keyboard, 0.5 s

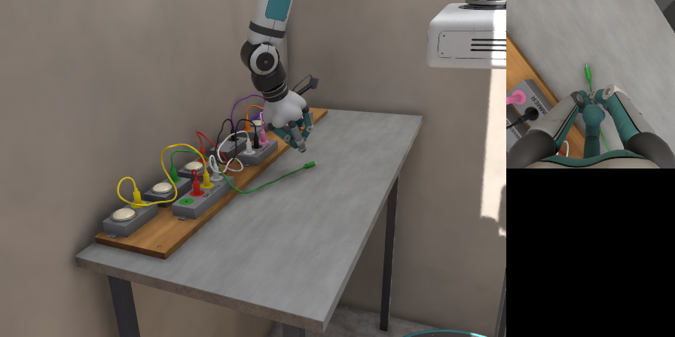R 93 398 1106, 35 90 25, -36 38 -85, 24, tips 0 22 116, -5 3 131, 8 12 147, 15 -18 83, -14 -5 147. Base. Camera 473, -2 38 92, 100 5 0

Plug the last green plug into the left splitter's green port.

> a5 f14 s10 i8 q15 l15 x2 thumb 0 0 -2
